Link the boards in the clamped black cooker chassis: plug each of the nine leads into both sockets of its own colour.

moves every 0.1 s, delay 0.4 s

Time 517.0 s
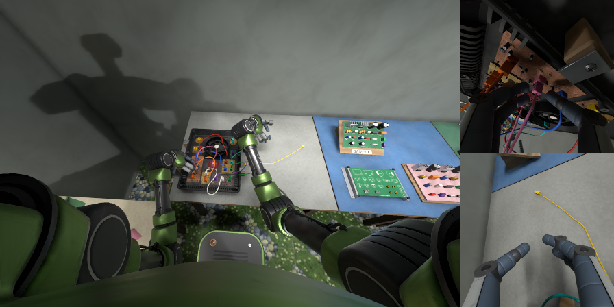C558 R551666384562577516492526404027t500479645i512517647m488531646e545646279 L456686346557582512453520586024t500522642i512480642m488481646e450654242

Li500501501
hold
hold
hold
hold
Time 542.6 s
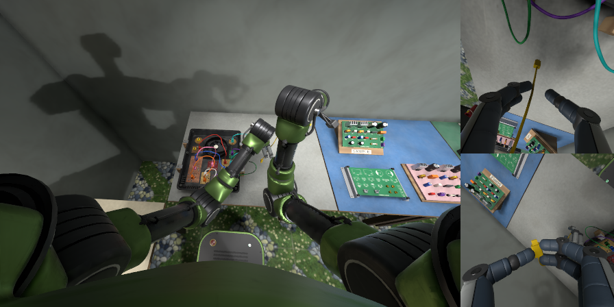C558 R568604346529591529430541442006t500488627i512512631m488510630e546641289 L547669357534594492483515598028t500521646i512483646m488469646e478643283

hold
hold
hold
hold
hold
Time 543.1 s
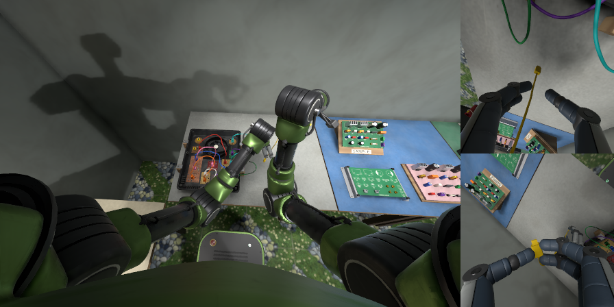C558 R568604346529591529430541442006t500488627i512512631m488510630e546641289 L547669357534594492483515598028t500521646i512483646m488469646e478643283

hold
hold
hold
hold
hold
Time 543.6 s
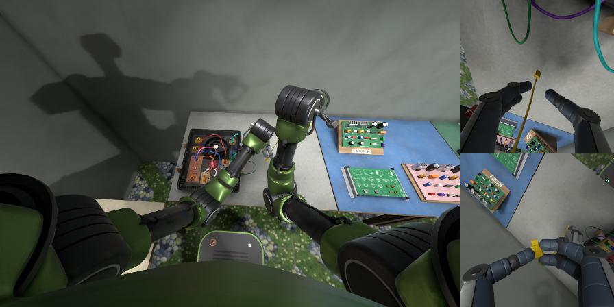C558 R568604346529591529430541442006t500488627i512512631m488510630e546641289 L547669357534594492483515598028t500521646i512483646m488469646e478643283

hold
hold
hold
hold
hold
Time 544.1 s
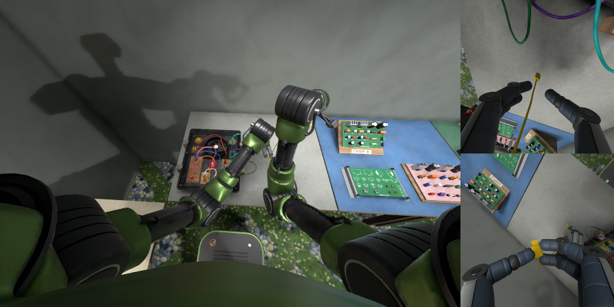C558 R568604346529591529430541442006t500488627i512512631m488510630e546641289 L547669357534594492483515598028t500521646i512483646m488469646e478643283

hold
hold
hold
hold
hold
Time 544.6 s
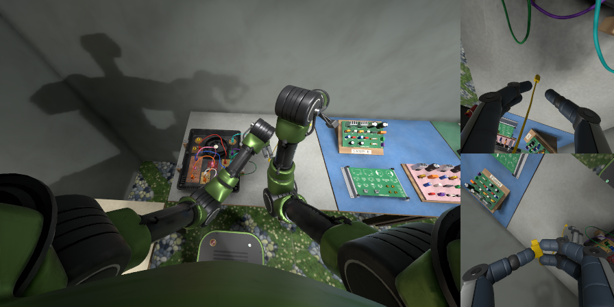C558 R568604346529591529430541442006t500488627i512512631m488510630e546641289 L547669357534594492483515598028t500521646i512483646m488469646e478643283

hold
hold
hold
hold
hold
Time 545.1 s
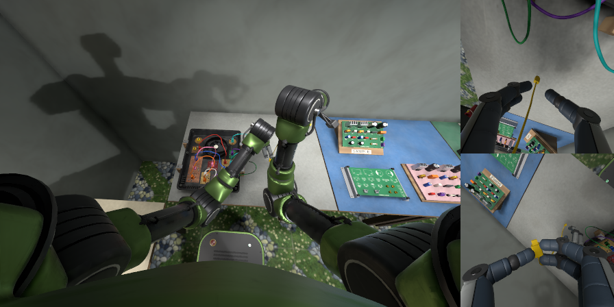C558 R568604346529591529430541442006t500488627i512512631m488510630e546641289 L547669357534594492483515598028t500521646i512483646m488469646e478643283

hold
hold
hold
hold
R506508498500496503500 L501500499
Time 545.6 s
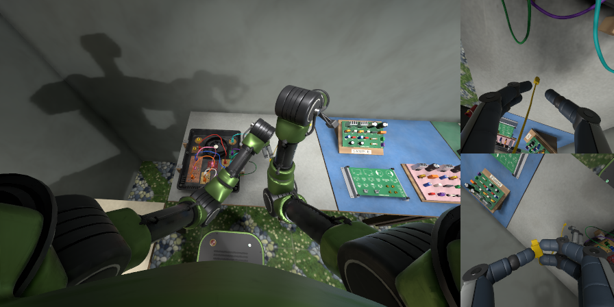C558 R568604346529591529430541442006t500488627i512512631m488510630e546641289 L547669357534594492483515598028t500521646i512483646m488469646e478643283

R514516498501492507500 L504501498
R528525497501487511500 L507502497
R538528496501484514500 L510503496
R544525495501481516500 L511504496
R545519495502479517500 L511504497
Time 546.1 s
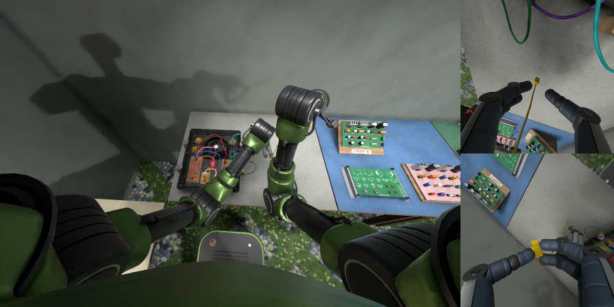C558 R568605346528591529430540441006t500488627i512512631m488510630e547641288 L547669357534594492483515597028t500521646i512483646m488469646e478643283

R543513496502480517500 L510503497
R539510496502481516500 L508503497
R532508496502485512500 L506502497
R525506497502489509500 L504501498
R515503498
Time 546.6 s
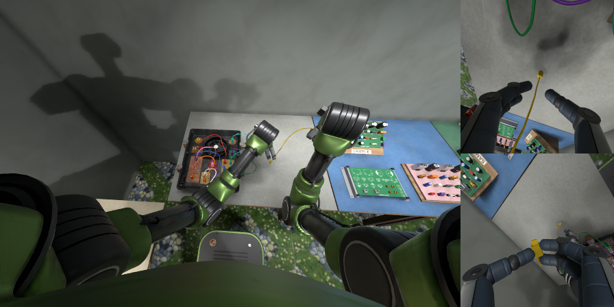C558 R583616345502594533439528426006t500488627i512512631m488510630e564646279 L551671357534594492483514598028t500521646i512483646m488469646e480642283

hold
hold
hold
hold
hold
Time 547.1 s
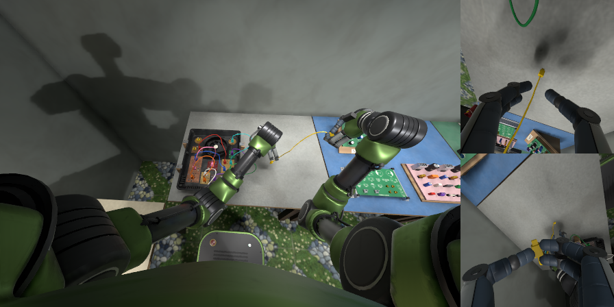C558 R596619345479592533451520415006t500488627i512512631m488510630e577647274 L554672356534594492483514598028t500521646i512483646m488469646e481641283

L501514499502496500500
L502529500503492499500
L505544499505488498500
L509547500505487498500
L513540499504490498500
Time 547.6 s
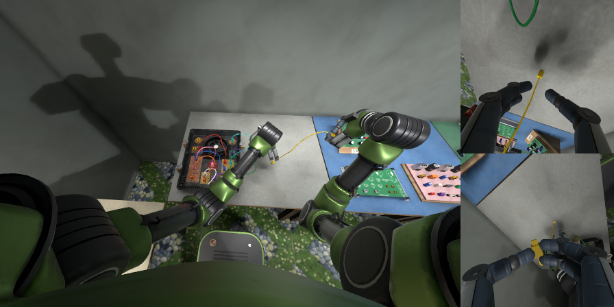C558 R597619345479592534452520415006t500488627i512512631m488510630e578647274 L554672356534594492483514597028t500521646i512483646m488469646e481641283

L516528499
L513514498
hold
L501501499
hold
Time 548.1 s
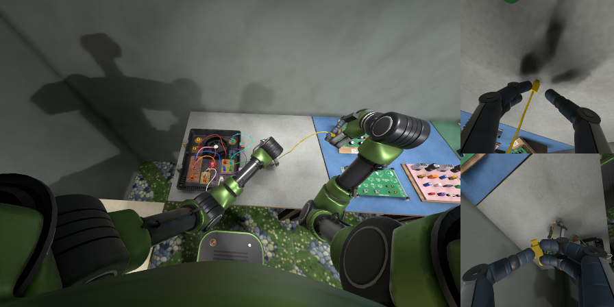C558 R597619345479592534452520415006t500488627i512512631m488510630e578647274 L557688356536593502469510595028t500521646i512483646m488469646e481643279

hold
hold
L501499499500500502500
L502499500501499503500
hold
hold
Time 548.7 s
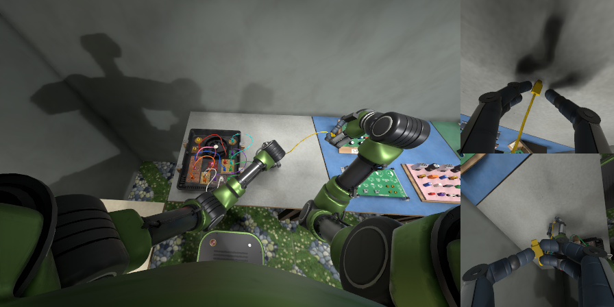C558 R596619345479592534452520415006t500488627i512512631m488510630e578647274 L560692356536593503468509594028t500521646i512483646m488469646e482642279

hold
hold
Lt500481496i500519492m500514501
Li500522489m500522494
Li500522489m500523493
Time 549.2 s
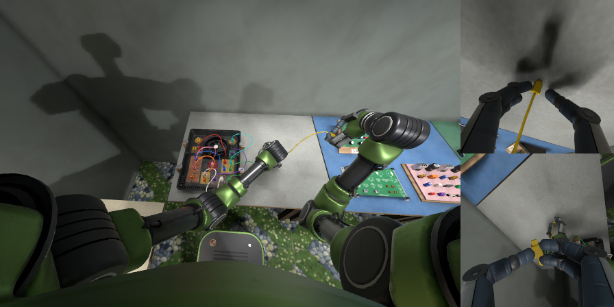C558 R596619345479592534451520415006t500488627i512512631m488510630e578647274 L561692357534594504467508594028t500521646i512483646m488469646e484641280

Lt500481494i500521488m500522491
Lt500476491i500521488m500518493
Lt500477491
Lm500509497
Lt500480491i500524487
hold
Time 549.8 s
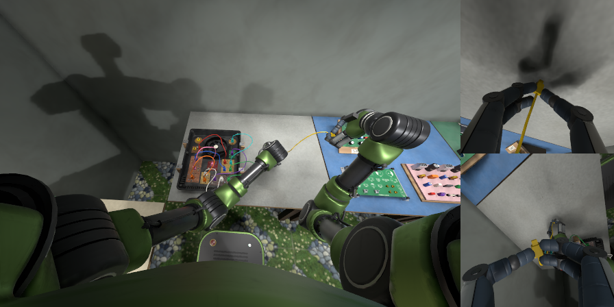C558 R596619345479592534452520415006t500488627i512512631m488510630e578647274 L561692357534594504467508594003t500512646i512491643m488492641e484641280

hold
R497513497 L493487504
R495530496 L487473511501501502500
R492551494499501502500 L482453519505505508500
R490565493499502504500 L481438524509510515500
